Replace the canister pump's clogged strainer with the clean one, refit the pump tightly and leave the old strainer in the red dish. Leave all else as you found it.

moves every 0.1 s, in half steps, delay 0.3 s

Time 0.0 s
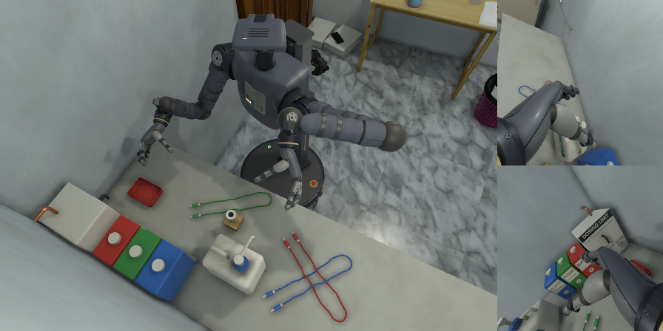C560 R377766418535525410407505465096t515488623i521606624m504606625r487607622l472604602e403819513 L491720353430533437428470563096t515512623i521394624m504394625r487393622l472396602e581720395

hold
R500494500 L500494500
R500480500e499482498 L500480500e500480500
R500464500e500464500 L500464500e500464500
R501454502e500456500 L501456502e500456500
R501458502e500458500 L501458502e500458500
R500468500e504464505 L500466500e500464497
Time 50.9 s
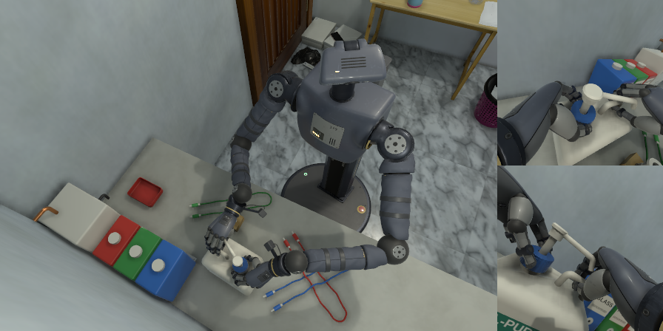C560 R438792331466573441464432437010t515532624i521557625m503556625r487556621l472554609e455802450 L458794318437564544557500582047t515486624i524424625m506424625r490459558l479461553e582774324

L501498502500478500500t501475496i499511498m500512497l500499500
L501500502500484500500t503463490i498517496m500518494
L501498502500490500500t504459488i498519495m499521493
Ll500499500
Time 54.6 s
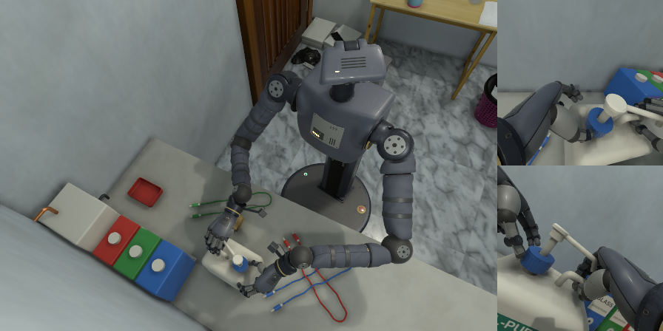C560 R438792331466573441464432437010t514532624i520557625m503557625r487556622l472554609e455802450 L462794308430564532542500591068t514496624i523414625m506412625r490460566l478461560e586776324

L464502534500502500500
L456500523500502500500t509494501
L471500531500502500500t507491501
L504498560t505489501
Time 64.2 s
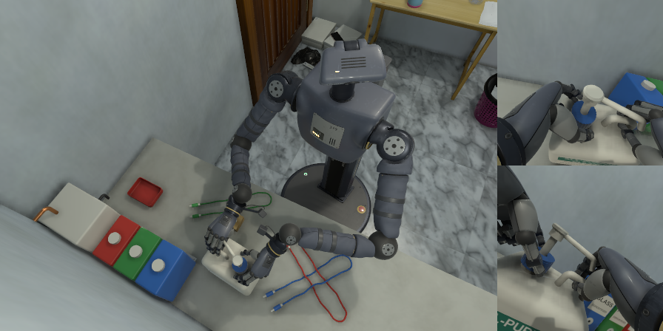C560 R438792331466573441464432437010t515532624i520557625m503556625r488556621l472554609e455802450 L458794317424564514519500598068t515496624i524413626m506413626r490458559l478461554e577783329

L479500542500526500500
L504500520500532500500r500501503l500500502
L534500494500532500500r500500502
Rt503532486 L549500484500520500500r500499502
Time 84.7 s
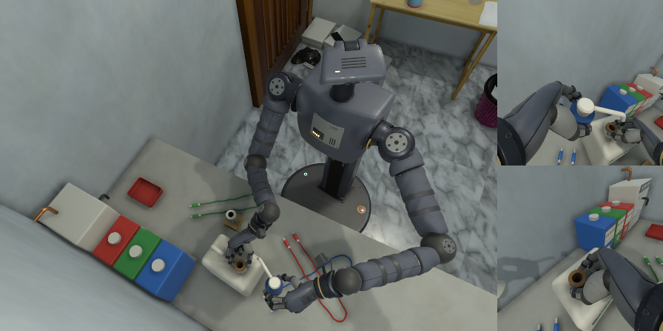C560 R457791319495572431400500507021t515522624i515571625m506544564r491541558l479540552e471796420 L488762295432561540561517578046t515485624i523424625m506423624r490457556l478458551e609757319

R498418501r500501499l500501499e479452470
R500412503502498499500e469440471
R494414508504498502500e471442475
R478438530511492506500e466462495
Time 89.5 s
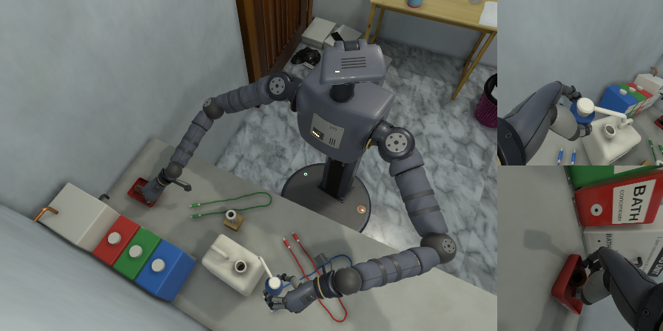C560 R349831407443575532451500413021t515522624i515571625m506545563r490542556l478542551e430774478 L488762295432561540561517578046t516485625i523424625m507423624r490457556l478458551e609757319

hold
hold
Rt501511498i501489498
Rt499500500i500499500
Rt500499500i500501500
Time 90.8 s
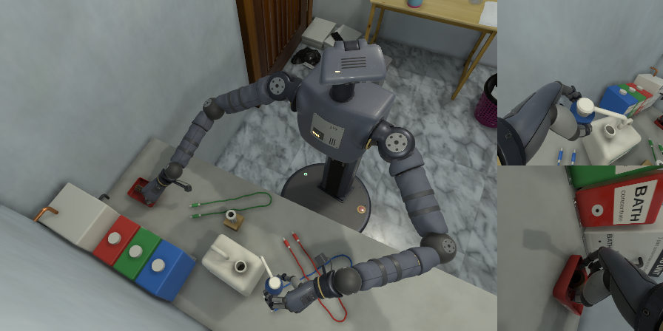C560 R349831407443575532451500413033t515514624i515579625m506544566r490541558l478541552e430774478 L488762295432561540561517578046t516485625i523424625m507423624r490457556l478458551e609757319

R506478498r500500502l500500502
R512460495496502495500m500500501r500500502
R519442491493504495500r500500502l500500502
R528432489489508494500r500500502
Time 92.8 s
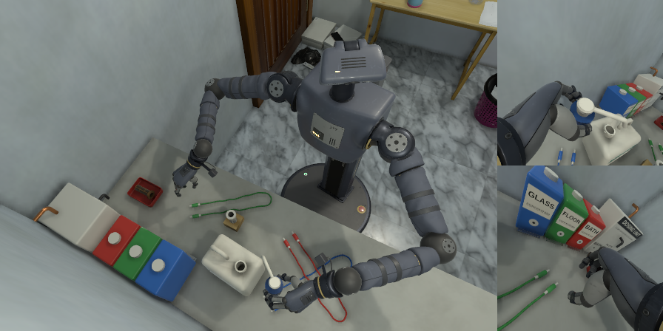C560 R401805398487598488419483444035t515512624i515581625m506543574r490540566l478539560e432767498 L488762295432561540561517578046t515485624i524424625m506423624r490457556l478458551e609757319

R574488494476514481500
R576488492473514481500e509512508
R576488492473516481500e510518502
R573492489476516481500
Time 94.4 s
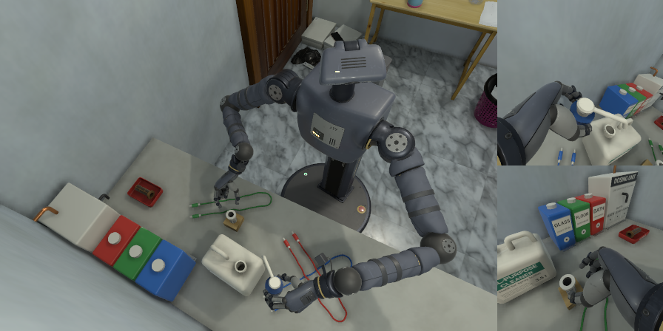C560 R442805382511575434401500484035t515512624i515581625m506543574r490540566l478539560e444790494 L488762295432561540561517578046t515485624i524424625m506423624r490457556l478458551e609757319

R502508493i500501500
R502520485
R505528475
R505532469 Lt501473494
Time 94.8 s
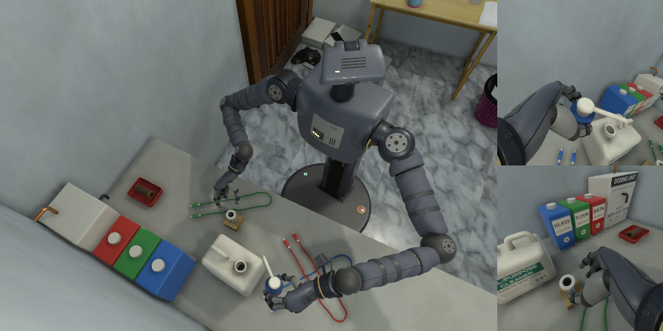C560 R442805382511575435401500484035t515512624i515581625m506543574r490540566l478539560e444790494 L488762295432561540561517578046t516485625i523424625m506423624r490457556l478458551e609757319

R505528472e507516475
R504520480
R502508490
hold
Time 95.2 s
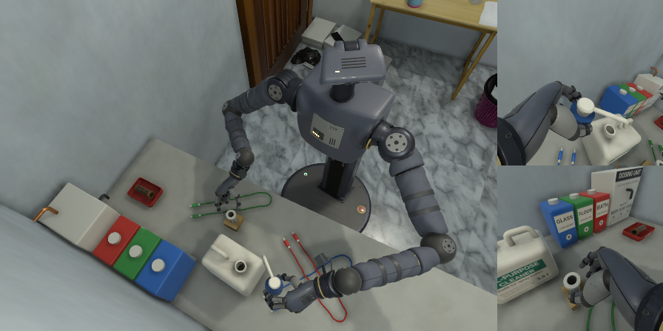C560 R443811376511575435401500484036t515512624i515582625m506543574r490540566l478539560e447795489 L488762295432561540560517578046t516485625i523424625m506423624r490457556l478458551e609757319

hold
hold
hold
Rt500509500i500491500
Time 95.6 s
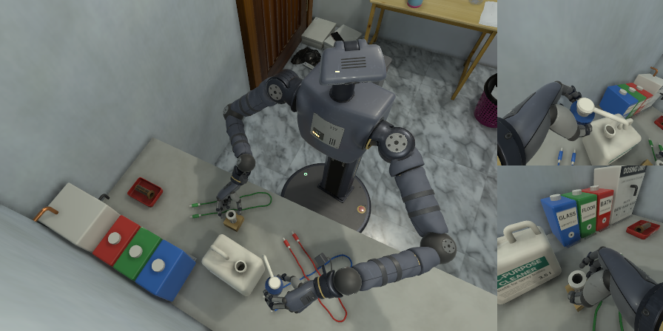C560 R444814374511575435401500484036t515512624i515582625m506543574r490540566l478539560e447796487 L488762295432561540560517578046t516485625i523424625m506423624r490457556l478458551e609757319

Rt500512500i500488500
Rt500512500i500488500
Rt501500500i500499500
Rt501503499i501495499m500500499r500500499l500500499
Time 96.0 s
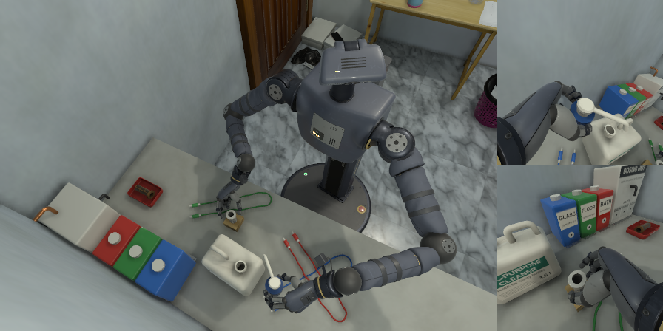C560 R443814374511575435401500484033t515513624i515580625m506543574r490540566l478539560e447796487 L488762295432561540561517578046t516485625i523424625m506423624r490457556l478458551e609757319

Rt501508498i502490498m500500497r500500497l501500497
Rt500512498i501488498
Rt500513498i501488498m500500497r500500497l501501497
Rm500500497r500500497l501501497
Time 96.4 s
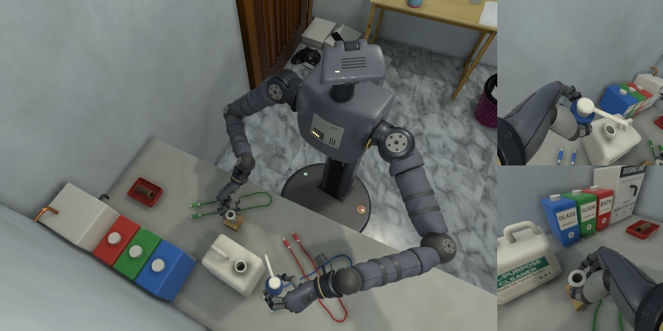C560 R443814374511575435401500484022t515520624i515572625m506543573r490540565l478539559e447796487 L488762295432561540561517578046t516485625i523424625m506423624r490457556l478458551e609757319

Ri501488498m500500497 Lt500474495
Ri501487497m500500497r500500497l500500498
Rm500500497r500501497l500500498
hold
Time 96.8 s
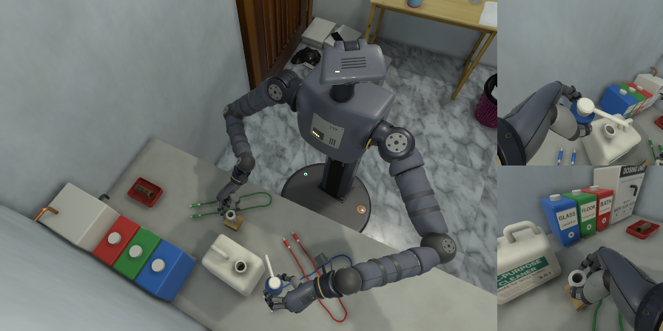C560 R443814374511575435401500484021t515522624i515571625m506543570r490540562l479540556e447796487 L488762295432561540561517578046t516485625i523424625m506423624r490457556l478458551e609757319

Rm500500497r500501498l500501498
R500494500t501510498i502490498 Lt503473494m500513497
R500480500t501509498i502492498m500501498r499501498
R500462500t500508499i501493499m500501498l500501499
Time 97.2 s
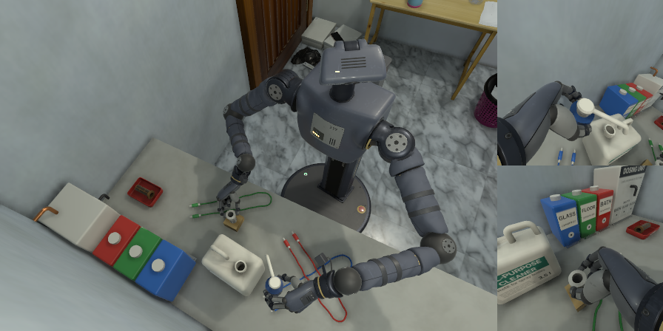C560 R443814374511575435401500484021t515521624i515571625m506544566r490541558l479540553e447796487 L488762295432561540561517578046t514485625i523424625m506423624r490457556l478458551e609757319

R501448502t500507499m500501499r500502499
R500432497i500494499
R502420490500502500500t501506499m500500501r500501501e476484454
R504410480500506500500l500500501e476486430
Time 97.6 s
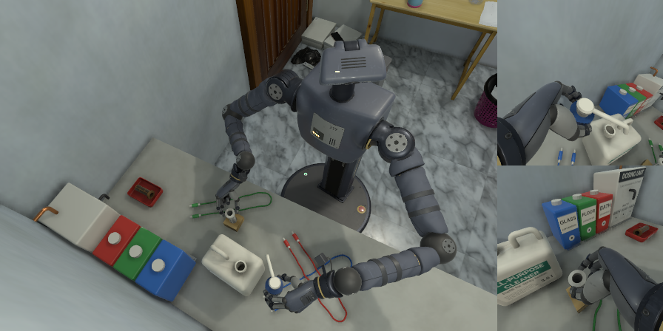C560 R443808374511575434401500484022t515521624i515572625m506544563r490542556l478541552e446795486 L488762295432561540561517578046t515485624i523424625m506423625r490457556l478458551e609757319

R509404471500508500500m500500502e482488407
R511404461500510500500i501494499r500500501e486482387
R513406451500512500500t500506499e491474378
R516420439500512500500r500499501l501499501e500466372
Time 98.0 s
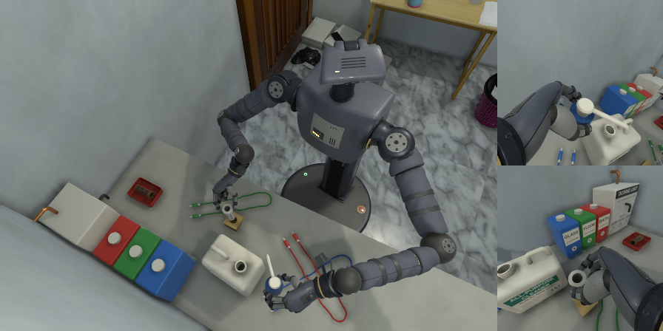C560 R444790371509575434401500487022t515521624i515571625m506545564r490543557l478541552e442792476 L488762295432561540560517578046t515485624i523424625m506423625r490457556l478458551e609757319

R518436423500510500500
R520456411500510500500m500500501
R524474402500510500500t500505499i501495499
R525488398500510500500
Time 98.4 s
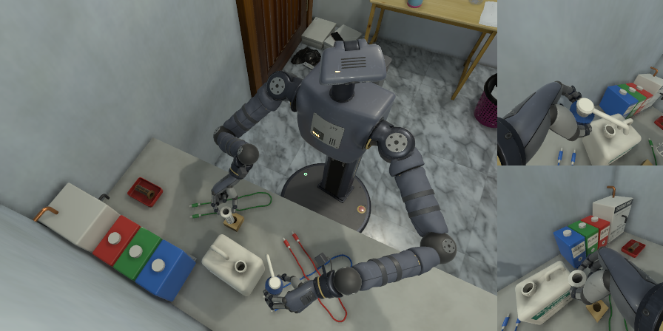C560 R447771359503575434400500495022t515521624i515572625m506545565r490542558l478541553e440787450 L488762295432561540560517578046t515485624i523424625m506423625r490457556l478458551e609757319

R525492398498510501500e530456418
R523498405498508501500e520450435
R518506418e526466448
R514512434499502498500e528484462
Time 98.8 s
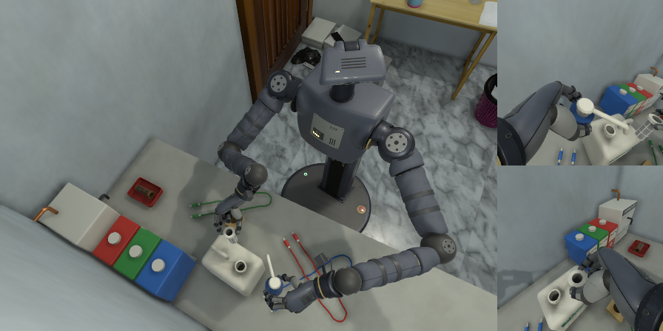C560 R452766337499575434400500503022t515521624i515571625m506545566r490542558l479540553e447780426 L488762295432561540560517578046t515485624i523424625m506423625r490457556l478458551e609757319

R509512455
R503510476
R501504492498500501500
hold
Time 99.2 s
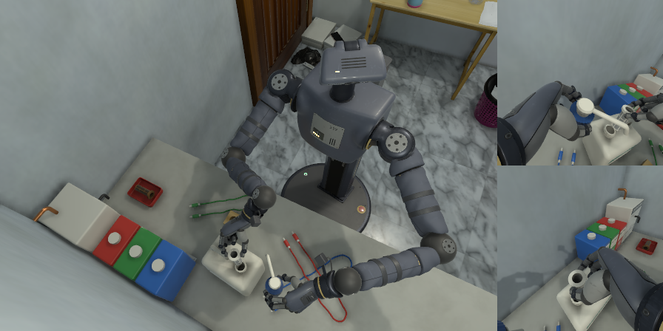C560 R456767320496575434400500506022t515521624i515571625m506545566r490542558l479540553e452772414 L488762295432561540560517578046t515485624i523424625m506423625r490457556l478458551e609757319

hold
hold
hold
R503506503
R505512503503500500500
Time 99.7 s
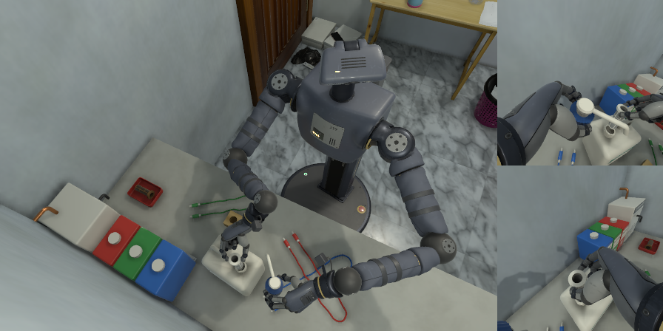C560 R456768318496575434400500506022t515521624i515571625m506545566r490542558l479540553e454772412 L488762295432561540560517578046t515485624i523424625m506423625r490457556l478458551e609757319

R504516502
R503518500
R500518500 Lt504473494m500513496
R498516501
hold
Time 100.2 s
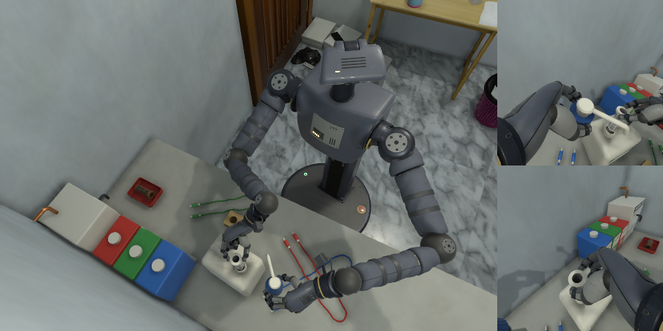C560 R457770318496576435400500506022t515521624i515571625m506545566r490542558l479540553e454773412 L488762295432561540561517578046t515485624i523424625m506423625r490457556l478458551e609757319

hold
hold
R500516500
R500534500 Lt501474494
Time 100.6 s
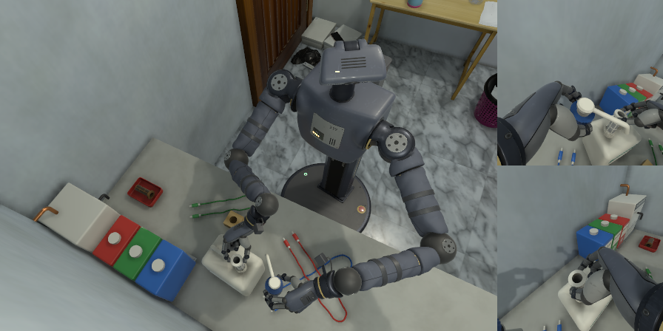C560 R457773319496576435400500506022t515521624i515571625m506545566r490542558l479540553e455775413 L488762295432561540561517578046t516485625i523424625m506423625r490457556l478458551e609757319

R500554500e499524517
R500566500e500528521
R501562502e504528520
R501548502e505522514
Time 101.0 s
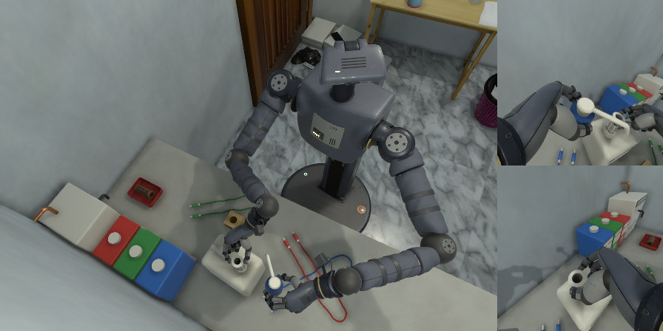C560 R457780318496576435400500506022t515521624i515571625m506545566r490542558l479540553e455778415 L488762295432561540561517578046t516485624i523424625m506423625r490457556l478458551e609757319

R501536502
R500526500
R498514501
Rt501506499
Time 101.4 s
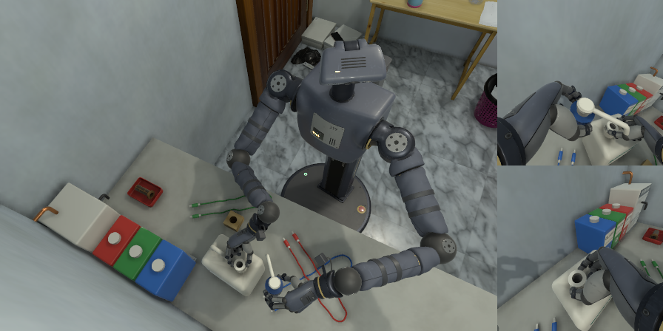C560 R457791318496576435400500506022t515521624i515571625m506545566r490542558l479540553e456782418 L488762295432561540561517578046t516485624i523424625m506423625r490457556l478458551e609757319

hold
hold
Rt501504500i500496500
Rt500501500i500499500
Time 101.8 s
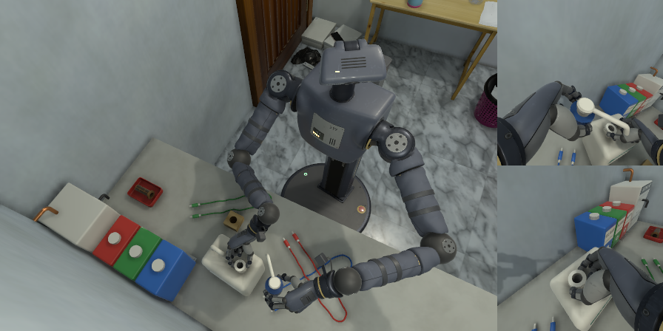C560 R457793319496576435400500506022t515521624i515571625m506545566r490542558l479540553e456784419 L488762295432561540560517578046t516485624i523424625m506423625r490457556l478458551e609757319

Rt500499500i500501500
Rt499498500i500502500
Rt500497500i500503500
Rt500496500i500504500 Lt500474495
Rt500493500i500507500m500499504r500499503l500499502
Ri500506500m500499505r500499505l501498503
